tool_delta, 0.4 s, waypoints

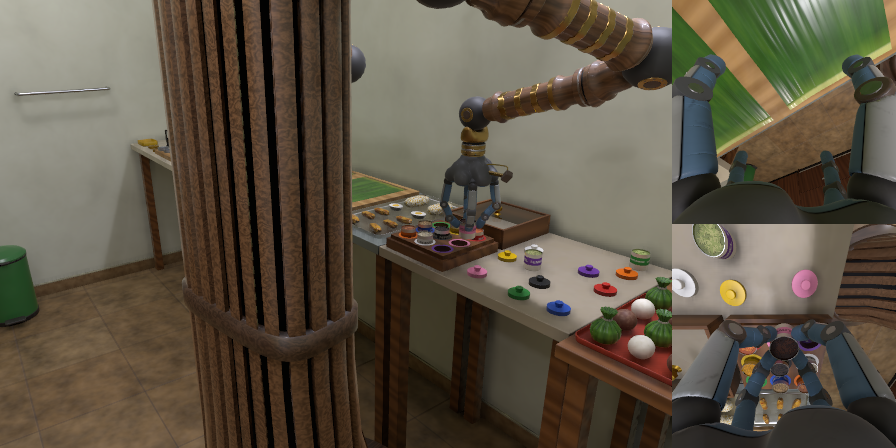R 341 467 1313, 0 100 -1, -99 0 17, 36, tips 0 -27 179, 28 0 179, 0 29 179, -28 0 178. L -154 418 1959, 0 100 0, 71 0 -70, 195, tips 0 110 179, 110 0 179, 0 -110 179, -110 0 179. Base. Camera 581, -1 34 94, 100 2 0

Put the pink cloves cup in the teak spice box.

R470517501500499500485t500515493i479500489m500478489r519500490 L500500500500500500500 B500500500
